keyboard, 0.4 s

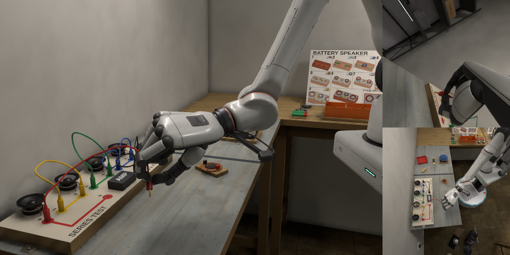R -101 320 675, -66 75 2, -62 -53 -58, 0, tips 25 51 154, 26 77 157, 10 64 89, -14 61 80, -31 59 72. Base. Camera 1232, -1 29 96, 100 2 0

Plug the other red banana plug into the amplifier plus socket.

> a21 r8 w17 i12 e8 j2
